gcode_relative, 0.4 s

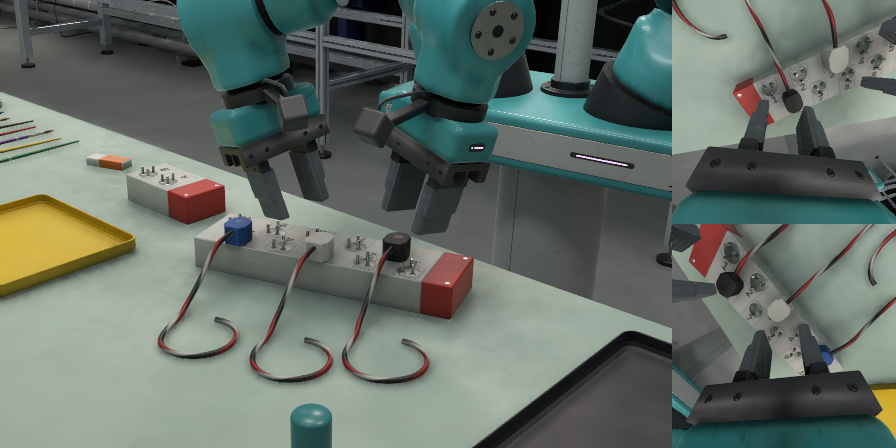R 647 -20 90, -11 30 -95, 91 -35 -21, 36. L 606 97 92, 8 -22 -97, -34 -92 18, 36. Camera 1297 489 403, -76 -53 -38, -58 82 1

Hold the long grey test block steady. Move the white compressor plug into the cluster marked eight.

T1 G91 G1 X-1.0 Y8.9 Z-0.9 A-5.0 B0.2 C-14.6 S35.9
T2 G91 G1 X1.4 Y9.9 Z2.6 A-4.7 B-4.4 C-13.8 S85.2
